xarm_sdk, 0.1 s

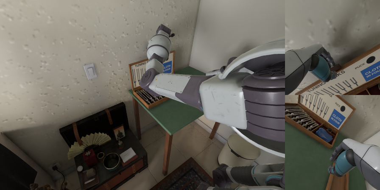R 509 -405 96, 0 0 -100, 100 -1 0, 21, tips 21 37 154, 30 78 155, 6 79 155. L 925 -150 309, 14 0 -99, -99 3 -14, 22, tips 21 -37 153, 30 -79 154, 5 -79 155. Base. Camera 23 537 748, 67 -41 -61, -56 -83 -5
right.set_servo_cartesian([508.5, -405.4, 96.0, -179.7, 0.2, 89.2])
right.set_gripper_position(148)
right.move_thumb(21.1, 37.2, 153.6)
right.move_index(29.7, 78.1, 154.7)
right.move_middle(5.6, 78.7, 154.7)
left.set_servo_cartesian([924.5, -150.1, 308.6, -171.7, 0.4, -91.4])
left.set_gripper_position(154)
left.move_thumb(21.4, -37.0, 153.5)
left.move_index(29.8, -78.8, 154.5)
left.move_middle(5.5, -79.1, 154.6)
base.move(0.0, 0.0, 0.0)

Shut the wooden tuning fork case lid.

right.set_servo_cartesian([508.2, -405.2, 96.6, -179.8, 0.2, 89.2])
right.set_gripper_position(147)
right.move_thumb(20.9, 37.3, 153.6)
right.move_index(29.9, 78.2, 154.9)
right.move_middle(5.6, 78.5, 154.6)
left.set_servo_cartesian([901.0, -149.7, 301.9, -168.1, 0.2, -91.3])
left.set_gripper_position(157)
left.move_thumb(21.7, -36.2, 153.2)
left.move_index(29.8, -79.0, 154.7)
base.move(-0.1, 0.0, 0.0)
